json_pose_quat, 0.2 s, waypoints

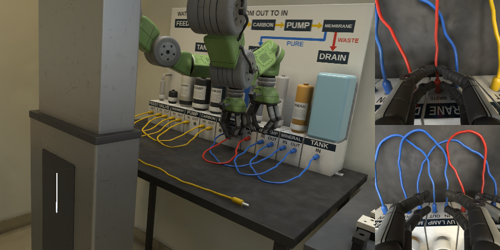R 504 -118 120, 5 0 -100, 2 100 0, 28, tips 19 -22 147, 18 22 146, -18 22 147, -18 -22 147. L 544 22 61, 6 0 -100, 6 100 0, 0, tips 19 5 147, 18 -10 147, -18 -11 145, -18 12 145. Base. Camera -514 -639 351, 75 63 -21, 65 -75 9
{"right": {"position": [0.504, -0.118, 0.120], "rotation": [0.024, 0.008, 1.000, 0.000], "gripper": 0.028, "thumb": [0.019, -0.022, 0.147], "index": [0.018, 0.022, 0.146], "middle": [-0.018, 0.022, 0.147], "ring": [-0.018, -0.022, 0.147]}, "left": {"position": [0.544, 0.022, 0.061], "rotation": [0.029, 0.032, 0.999, 0.000], "gripper": 0.000, "thumb": [0.019, 0.005, 0.147], "index": [0.018, -0.010, 0.147], "middle": [-0.018, -0.011, 0.145], "ring": [-0.018, 0.012, 0.145]}, "base": [0.000, 0.000, 0.000]}

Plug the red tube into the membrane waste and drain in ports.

{"right": {"position": [0.505, -0.118, 0.120], "ring": [-0.018, -0.023, 0.146]}, "left": {"position": [0.543, 0.022, 0.059], "rotation": [0.031, 0.033, 0.999, 0.000], "thumb": [0.019, -0.034, 0.114], "index": [0.018, 0.044, 0.096], "middle": [-0.018, 0.039, 0.101], "ring": [-0.018, -0.037, 0.102]}}
